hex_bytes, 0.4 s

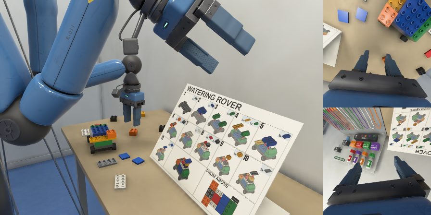R 107 39 399, 81 58 -3, -27 44 86, 94. L -108 353 872, 0 100 -1, -73 0 68, 47. Base. Camera 449, 1 32 95, 100 -3 0

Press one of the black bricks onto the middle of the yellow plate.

8008008008008008000002B07BB8088007FB27B811800800800
